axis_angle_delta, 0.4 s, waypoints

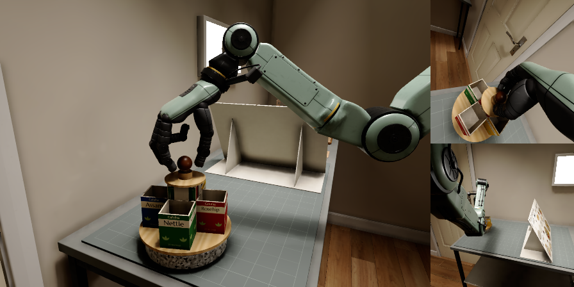R 555 484 200, 1 -1 -100, 39 92 0, 39, tips 19 27 149, 31 85 150, 9 85 150, -14 48 79. Base. Camera 123 780 375, 73 -64 -26, -66 -75 0

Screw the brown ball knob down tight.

position: 0.1 0.0 0.1; rotation: 0.01 0.01 1.00 36.9; gripper: 2.9; thumb: 0.0 0.6 0.0; index: 0.0 -0.3 0.0; middle: 0.0 -0.5 0.0; ring: 0.0 0.0 -0.1
base: 0.0 0.0 0.0
